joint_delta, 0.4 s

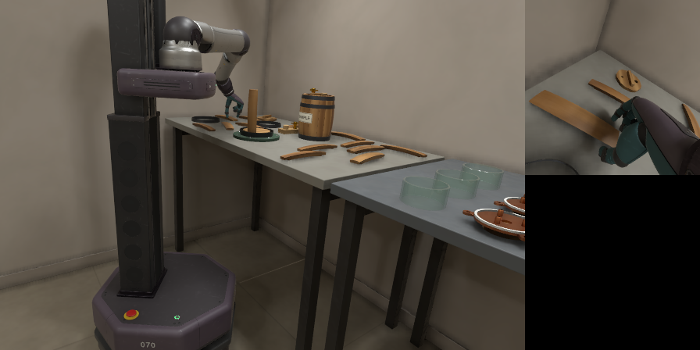R joints -65 87 56 51 74 -51 -84, 161 731 832, -11 13 -98, 78 63 -1, 34, tips 15 13 124, 15 80 125, 6 44 74, -10 40 66, -21 39 59. Torso joints 747. Base. Camera 331 -1135 1073, 1 96 -29, 100 1 6

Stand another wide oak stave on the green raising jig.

R495515494488494510505491t500506500i500492500m500500499r500500500l500500500
